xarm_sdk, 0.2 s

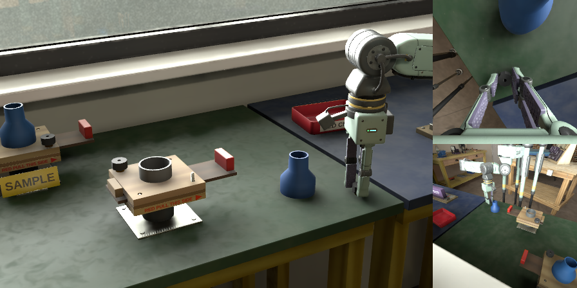R 525 143 25, 0 0 -100, 100 -5 0, 27. Camera -446 494 542, 91 -8 -40, -10 -100 -2
arm.set_servo_cartesian([525.4, 143.3, 24.6, -179.9, 0.1, 87.4])
arm.set_gripper_position(192)

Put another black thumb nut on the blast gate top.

arm.set_servo_cartesian([525.3, 143.4, 24.8, -179.9, 0.1, 87.4])
arm.set_gripper_position(101)
